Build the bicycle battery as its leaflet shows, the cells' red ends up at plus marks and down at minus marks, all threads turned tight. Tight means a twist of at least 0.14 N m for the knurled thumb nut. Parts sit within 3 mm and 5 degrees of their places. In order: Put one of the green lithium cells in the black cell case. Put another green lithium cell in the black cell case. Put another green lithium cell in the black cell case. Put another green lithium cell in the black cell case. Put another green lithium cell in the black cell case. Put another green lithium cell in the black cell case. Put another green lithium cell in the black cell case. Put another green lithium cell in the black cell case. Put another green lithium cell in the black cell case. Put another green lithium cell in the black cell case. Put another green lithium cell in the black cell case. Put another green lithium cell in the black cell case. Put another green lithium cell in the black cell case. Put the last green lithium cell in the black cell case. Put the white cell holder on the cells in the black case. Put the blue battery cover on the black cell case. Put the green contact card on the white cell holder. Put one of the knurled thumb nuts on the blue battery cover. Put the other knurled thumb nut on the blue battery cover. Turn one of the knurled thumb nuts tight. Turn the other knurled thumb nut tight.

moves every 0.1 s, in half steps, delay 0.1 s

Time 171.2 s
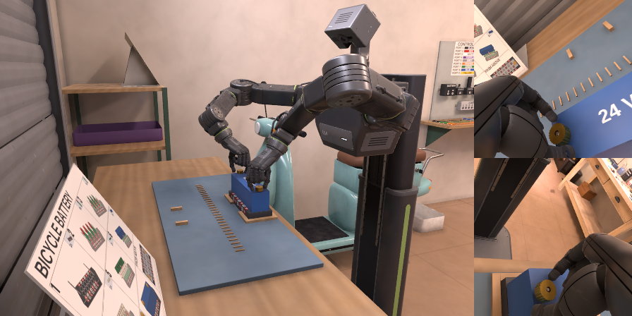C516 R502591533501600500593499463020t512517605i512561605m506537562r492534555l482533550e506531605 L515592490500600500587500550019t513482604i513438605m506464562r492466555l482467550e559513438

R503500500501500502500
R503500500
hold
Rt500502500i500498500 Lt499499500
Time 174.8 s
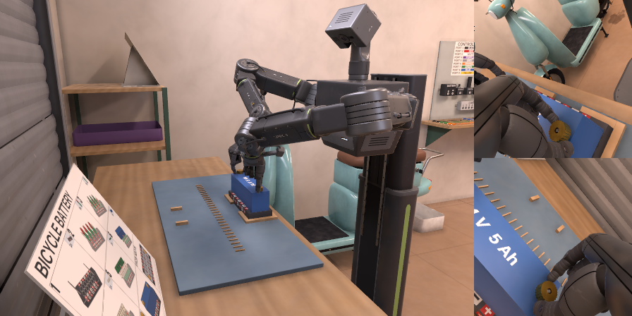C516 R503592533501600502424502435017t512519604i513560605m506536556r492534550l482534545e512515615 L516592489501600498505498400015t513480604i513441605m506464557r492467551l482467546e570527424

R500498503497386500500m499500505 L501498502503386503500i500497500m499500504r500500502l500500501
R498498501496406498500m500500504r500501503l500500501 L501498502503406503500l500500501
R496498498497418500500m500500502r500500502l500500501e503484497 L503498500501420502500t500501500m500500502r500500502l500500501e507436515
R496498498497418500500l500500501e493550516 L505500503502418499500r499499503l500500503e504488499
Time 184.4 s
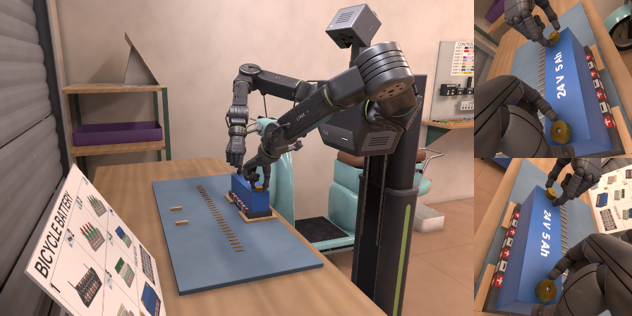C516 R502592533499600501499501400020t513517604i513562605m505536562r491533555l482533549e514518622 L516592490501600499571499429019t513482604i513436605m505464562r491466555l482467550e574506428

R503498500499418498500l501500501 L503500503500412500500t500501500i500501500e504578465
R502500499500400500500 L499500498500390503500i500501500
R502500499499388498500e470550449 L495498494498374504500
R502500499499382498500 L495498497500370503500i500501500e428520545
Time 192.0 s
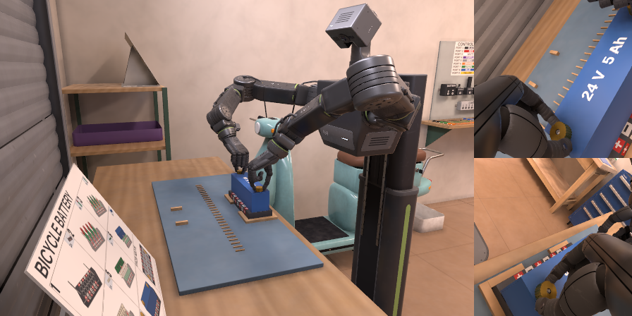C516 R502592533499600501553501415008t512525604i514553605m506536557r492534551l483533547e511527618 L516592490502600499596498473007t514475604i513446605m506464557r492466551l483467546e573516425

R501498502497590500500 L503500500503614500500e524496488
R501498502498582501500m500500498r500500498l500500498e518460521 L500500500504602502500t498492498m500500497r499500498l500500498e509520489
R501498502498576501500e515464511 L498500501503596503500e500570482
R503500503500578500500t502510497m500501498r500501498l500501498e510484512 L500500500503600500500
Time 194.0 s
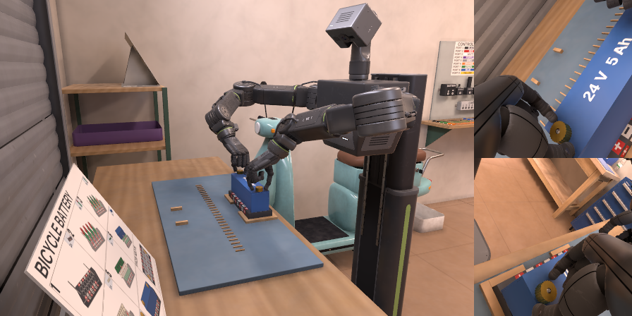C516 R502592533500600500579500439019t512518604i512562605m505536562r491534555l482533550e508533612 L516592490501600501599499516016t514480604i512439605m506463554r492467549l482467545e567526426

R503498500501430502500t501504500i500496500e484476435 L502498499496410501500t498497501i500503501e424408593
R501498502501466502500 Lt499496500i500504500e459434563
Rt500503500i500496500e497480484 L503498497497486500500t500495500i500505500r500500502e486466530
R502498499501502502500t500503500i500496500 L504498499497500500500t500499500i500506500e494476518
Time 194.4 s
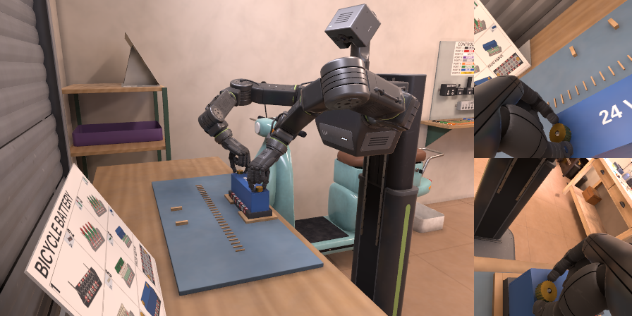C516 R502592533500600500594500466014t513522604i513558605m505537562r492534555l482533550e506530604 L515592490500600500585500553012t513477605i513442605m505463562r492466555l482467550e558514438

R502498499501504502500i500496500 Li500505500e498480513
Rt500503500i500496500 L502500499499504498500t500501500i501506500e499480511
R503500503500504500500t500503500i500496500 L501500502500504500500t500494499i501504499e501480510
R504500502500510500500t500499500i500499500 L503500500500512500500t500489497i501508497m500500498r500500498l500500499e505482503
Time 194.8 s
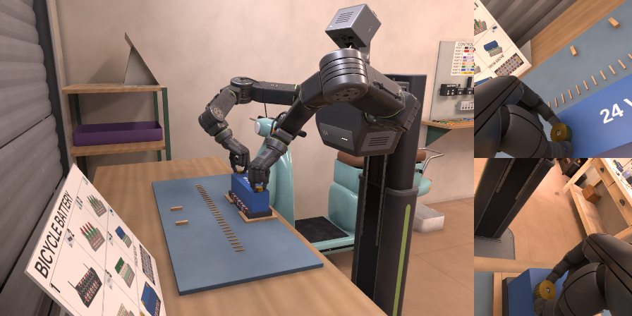C516 R502592533500600500593500464010t513524604i513555605m505537562r492534555l482533550e506528604 L515592490500600500586500551010t513478605i513446606m505463562r492466556l482467550e558510440

R503500500500538500500t500503499i500496499 L503500500500548500500t501485496i502511496m500500497l500500498
R503500500500570500500t501508498i501492498m500500497r500500498l500500498 L503500500500588500500r500500497e560520431
R501498502498594501500t502512497i502489497 L503500500502618499500m500500497l501500498e582548408
R503498500498602501500r500500497 L503500497502628499500i501510497r500500498l501500498e589560407
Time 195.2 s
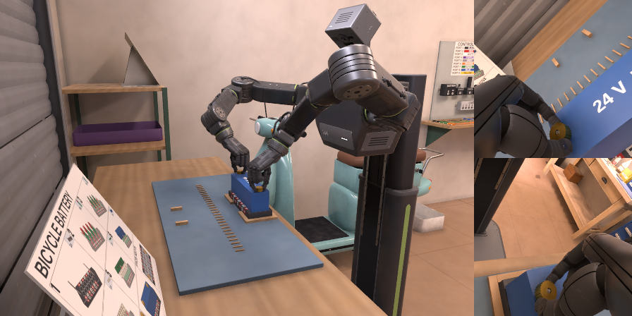C516 R502592533500600501576501435009t512524604i513553605m505537560r492534554l482533548e508527612 L516592490501600500599499512007t514475604i513447605m505463559r492466553l482467548e566511432

R501498502498600501500t502512497i501489497m500500497l501500498 L503500497502628499500m500500497r500500498e579558426
R501498502497598500500r500500498 L504502499503626500500e553532458
R501498502497590500500m500500497r500500498l500500498 L503502500503616500500t498490497i502512497m500500497r500500498l500500498e527508480
R501500502498584501500i502488496m500500497r500500498l500500498e519454516 L499500498503604503500e509520489
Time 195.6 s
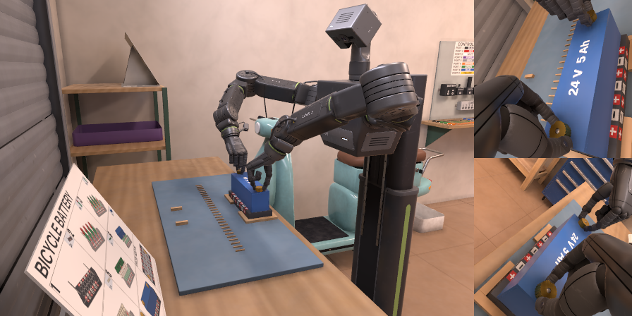C516 R502592533500600501526501404008t512525604i513554605m505537557r492534551l483533546e513520620 L516592490502600499580498440006t515473604i512445605m505463556r492467551l483467546e576517423

R501500502500578500500e514454504 L497500500503598503500e498560488
R504500502500578500500t502510497m500500498r500500498l500501498e511474507 L500500500503600500500t498491497m500499498r500499498l500499499
R503500500500580500500i501489496m500500498l500500499e503506510 L503500500503606497500i502512496
R501498502498566501500t501505499i500494499m500500499 L503500503504588499500t499496499i501506499m500500499r500500499
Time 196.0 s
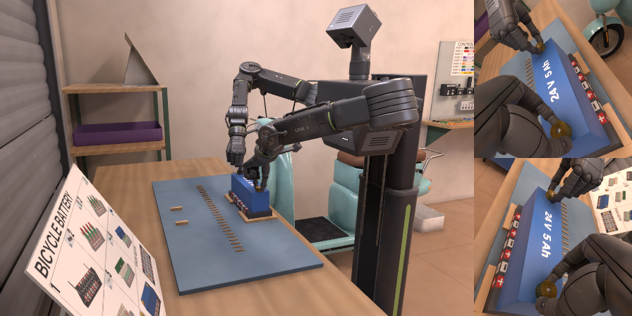C516 R503592533500600501479501402008t512526604i513554605m505537554r492534549l482534544e515515622 L515592489500600498533498405007t515473604i513445606m505462553r492466548l482466544e575527421

R500498500t501500500i501500500m500500501r500500501l500500501e498530513 L503500503t500501500i500501500m500501501r500501501l500501501
Rt500499500i500501500l500500501e497526505 Lt500501500i500499500
R503498500500500500500t500498500i500501500 L503500500500502500500t500501500i500498500
R501500502500476500500t500498500i500502500 L503500500499472498500t500502500i500498500
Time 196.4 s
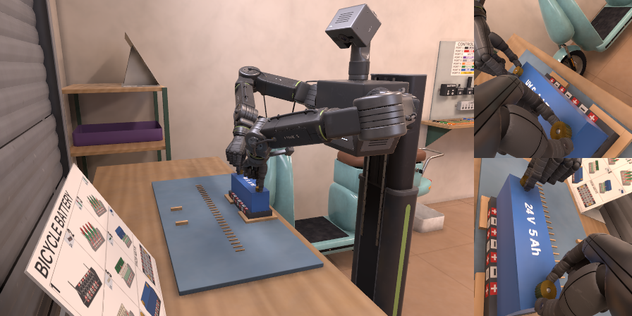C516 R502592533500600500463500407011t512523604i513556605m505537555r492534550l482533545e515520624 L516592490500600500511500401009t515476604i513444606m505463554r492467549l482467545e572530422

R501500502502446499500t500497500i500503500e498500494 L502500499497430500500t500503500i500496500
R500500500501422502500t500495500i500504500m500500502r500500502l500500501e493528498 L503500500497400500500t499506500i500493500m500500502r500500503l500500501
R502498499498414501500i500504500m500500505r500500503l501499502 L503502500498392501500i500493500m500500505l500500503e525448495
R500500500497414500500t501497500m500500505r500500503l501499502 L505502503501394502500t498504500i499494500m500500505e518492493
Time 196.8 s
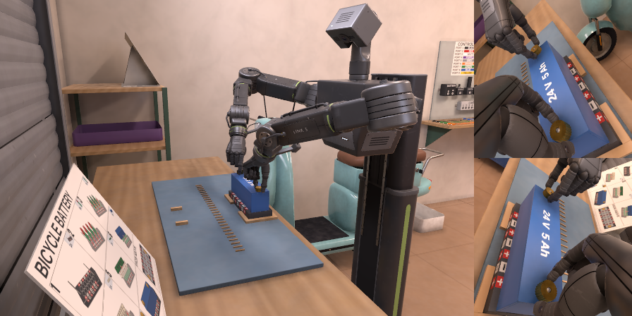C516 R502592533499600502501502400017t512519604i513560605m505537557r492533552l482533546e514523624 L516592489501600498556498417016t514481604i513440605m505463556r492467552l482467546e577523421

R500500500499410498500m500500505r499501503l500499502 L503502503501388502500i499495500m500500505r500500502e506530492
R502500499499404498500m500500502r499500503 L498500501501376502500m500500504l500500501
R503498497499398498500m500500502r500500502l500500501 L496500498500368503500r500500502l500500501
R502498499499396498500r500500501l500500501e472524432 L497500500498366504500l500500501e427506541
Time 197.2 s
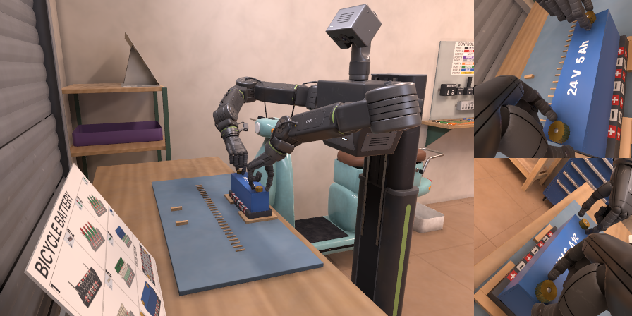C516 R502592533500600501554501416019t513518604i513561605m505537561r492534555l482532548e511531619 L516592490502600500596498474020t513483604i513436605m505463562r492467554l482467548e575528421

R501498502500396500500 L498500501498368504500r499499502l500500502e403466574
R501498502500404500500l500500501e476494418 L501500502497376503500i499500501e398424596
R503500500500432500500 L503498500497412503500e425428582
Rl500501501 L503498497496454501500i500501500
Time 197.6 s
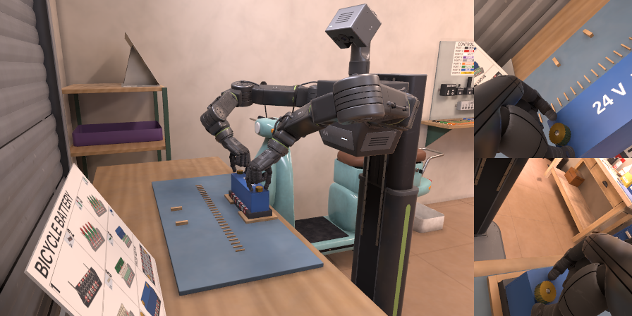C516 R502592533501600500591499458019t513518604i513561605m505537562r492534555l482532549e507532607 L515592490500600501590500544020t513483604i512436606m505463562r491466556l482467550e560519434

L503500497497484500500i500501500
L503500497i500502500
R503498500501500502500 Li500502500
Rt500502500i500497500 Lt500497500i500504500
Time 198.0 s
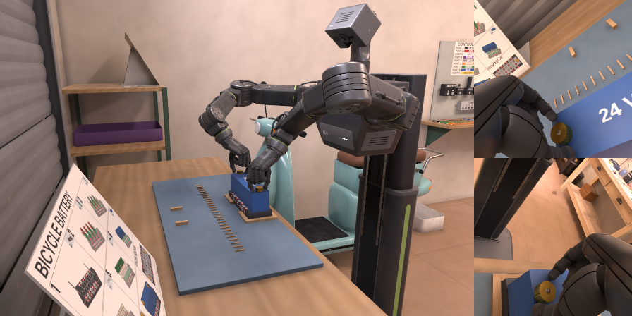C516 R502592533500600500593500462019t513518604i513561605m505537562r492534555l482533550e506531605 L516592490500600500586500550020t513483604i512437606m505463562r491466556l482467550e559517436

Rt500504500i500495500 Lt500495500i500507500e500492503
R501500502501502502500t500504500i500495500e500492497 L503500503500502500500
Rt500504500i500495500e499484493 Lt500496500i501507500e498482510
R502498499500500500500t500503500i500495500 L504500502500500500500t500496500i501508499
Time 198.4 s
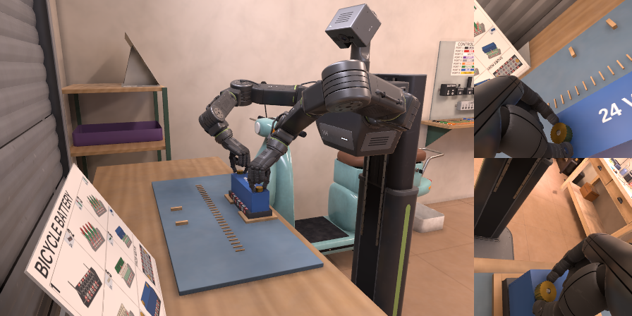C516 R502592533500600501592501462012t513522604i513556606m505537562r492534555l482533550e506530605 L516592490500600500587500550012t513478604i512443606m505463562r491466556l482467550e558516437

Rt500503500i500495500 L503500500t500496500i501507499e498478513
R500498500500500500500t500499500i500498500 L502500499500500500500t500499500i500504499e499478511
Rt500506498i501492497m500500499 Lt500493498i501510497m500500499r500500499l501500499e499476514
R501500502498504501500t501514496i502485495m500500497r500500498l501500498 L503500500500508500500t501485495i502517494m500500497r500500497l501500498
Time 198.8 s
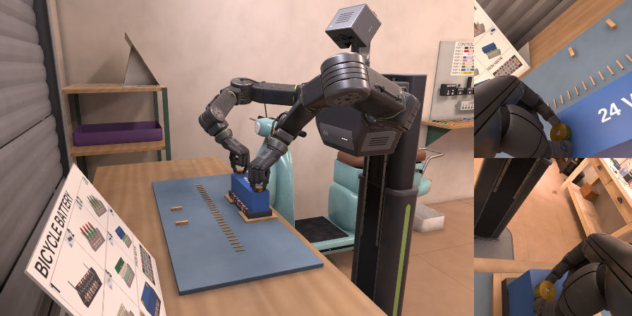C516 R502592533500600501593500462010t513523604i513554606m505537562r492534555l482533550e506529605 L516592490500600500587500550009t513477605i513446606m505463562r491466556l482467550e558512439

R503500500498526501500t501518494i503481492e506490519 L503500500499546498500t502481493i504520492
R503500500500552500500t502517495m500500497r500500497e509496539 L501500502500590497500m500500497l501500498e561520433
R503498500500570500500t502517495i503481493m500500497l501500498 L503500500502624499500i503520493m500500497r500500498l501500498e585538412
R503498500500576500500r500500498 L504500499502634499500t501482494r500500498e590548414
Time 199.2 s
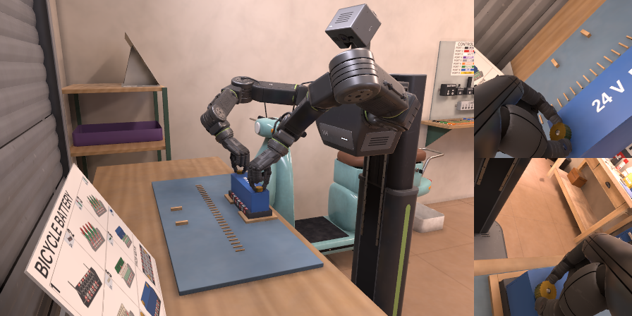C516 R502592533500600501581501441008t512524604i513552605m505537558r492534552l483533547e508528610 L516592490502600500600499509007t513475604i516447605m505463558r491466553l483467547e566513431

R501498502498572501500t502518494m500500497r500500498l500500498 L503500497501626502500m500500497r500500498l500500498
R501498502498564501500i503482493r500500498l500500498 L504502499503614500500
R501498502498558501500 L503502500503602500500m500500498r500500498l500500498e513470502
R501498502499552498500m500500498r500500498l500501498 L500502500503592500500t500484494m500500498r500500498e501494502
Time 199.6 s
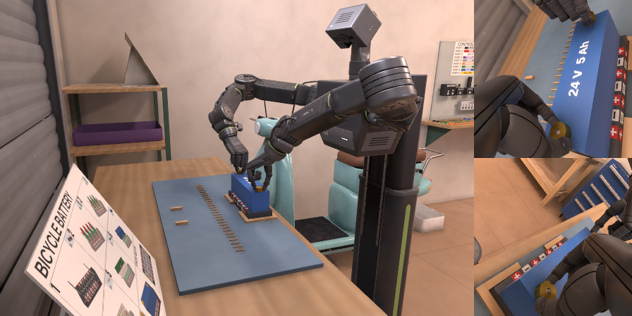C516 R502592533499600501551501414008t512525604i513553605m505537555r492534550l482533545e511526618 L516592490501600499581498441006t514474604i513446606m505463555r492467550l482467545e575513424

R501498502499550498500 L499502498501584502500e501550483
R501498502500548500500 L500500500502582499500e498590476
R501498502500556500500m500501498r500501499l500501499e513466512 L503502500502598499500t497483494m500499499r500499499l500499499
R501500502501564502500t503515495i503484494m500501499e513468512 L504500499502614499500t496486495i503517494
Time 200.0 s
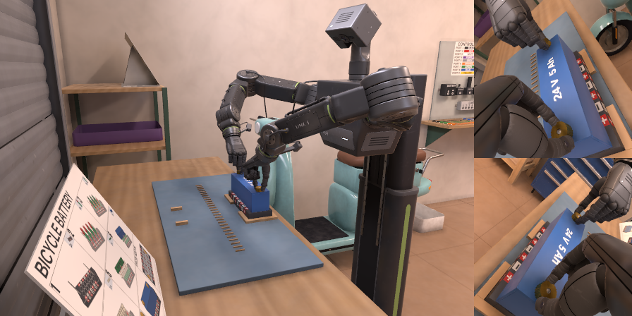C516 R502592533500600501522501402008t512525604i513553605m505537553r492534549l482534544e513521621 L515592490500600498541499409006t517474604i513447606m505463554r492467549l482467544e575524422

R501498502498552501500t501506498i501493498 L504500502503594497500t498494499i501508498
Rt500499500i500499500m500499501r500499501l500499501e505500509 L504500502503554497500t500501500i500501500m500501501r500501501l500501501
Rt500499500i500501500 Lt500502500i500499500
Rt500498500i500501500e498522507 L506500500500500500500t499502500
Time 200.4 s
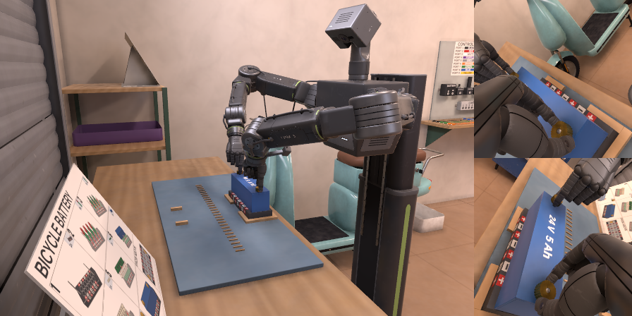C516 R502592533500600500499500400010t512523604i513555606m505537553r492533549l482534544e515519623 L515592490500600500501500400008t517475604i512445606m505463554r492467549l482467544e570530424

R501500502502520499500t500498500i500502500e499518508 L503500500499460498500t499503500i500498499
R501500502502548499500t500496500i500504500m500500501e502512512 L502502499497416500500t499505500i500496499
R503500500500566500500t500496500i499506499m500500504r500500502l501500503 L502502499497390500500t498506500i500493499m500501503r500500502l500500502
R504500499500568503500i499506499m500500505r500500504 L506500500500388503500t497504500i500492500m500500505l501500503e530446493
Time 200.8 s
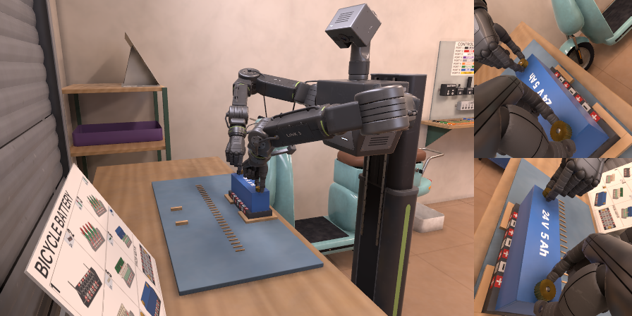C516 R502592533500600501478501403016t512520604i513559605m505537555r492533550l482533545e515521625 L515592489501600498539498408014t516480604i513443604m505464555r492467550l482467545e575524422

R502500499498566501500t501498501i500503500m500500505r500501504l500500502 L504500502501394502500m500500505r500499504l501501502e519476494
R499500498498566501500m500500505l500500501 L503500503501394502500i500494501m500499505l500500501
R499498498498568501500i500499500r500500502l500500501 L500500503501390502500t499501500r500499503l500500502
R502498499498574501500i500499500 L498500501500380503500i499497501r500500502
